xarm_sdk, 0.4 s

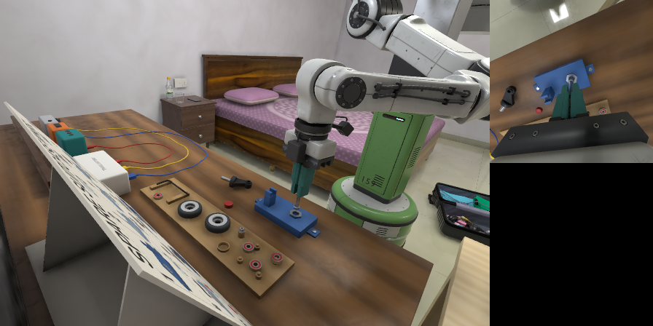R 713 164 91, 0 0 -100, 0 100 0, 7. Camera 1093 461 370, -54 -72 -44, -82 57 7
arm.set_servo_cartesian([713.2, 164.1, 91.1, -180.0, 0.2, 179.9])
arm.set_gripper_position(62)

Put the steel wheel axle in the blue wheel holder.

arm.set_servo_cartesian([714.4, 165.0, 74.9, -180.0, 0.2, 179.2])
arm.set_gripper_position(0)
